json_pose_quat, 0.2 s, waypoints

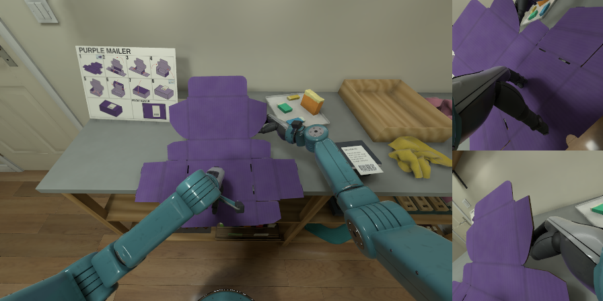R 651 -88 894, -1 93 -36, 100 2 1, 0, tips 12 50 121, 21 44 123, 3 52 125. L 434 27 823, 1 0 -100, -99 12 -1, 96, tips 15 12 123, 21 -106 124, 3 -103 125. Base. Head 0 49. Camera 150 0 1347, 66 0 -75, 0 -100 0
{"right": {"position": [0.651, -0.088, 0.894], "rotation": [0.401, -0.574, -0.591, -0.400], "gripper": 0.000, "thumb": [0.012, 0.050, 0.121], "index": [0.021, 0.044, 0.123], "middle": [0.003, 0.052, 0.125]}, "left": {"position": [0.434, 0.027, 0.823], "rotation": [0.003, -0.664, 0.748, -0.002], "gripper": 0.096, "thumb": [0.015, 0.012, 0.123], "index": [0.021, -0.106, 0.124], "middle": [0.003, -0.103, 0.125]}, "base": [0.000, 0.000, 0.000], "head": [0.000, 0.849]}

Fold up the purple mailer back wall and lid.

{"right": {"position": [0.632, -0.083, 0.910], "rotation": [0.423, -0.535, -0.640, -0.354], "thumb": [0.020, 0.079, 0.103], "index": [0.018, 0.025, 0.111], "middle": [0.005, 0.039, 0.118]}, "left": {"position": [0.431, 0.028, 0.811], "rotation": [-0.014, -0.662, 0.749, 0.015], "middle": [0.005, -0.111, 0.126]}}
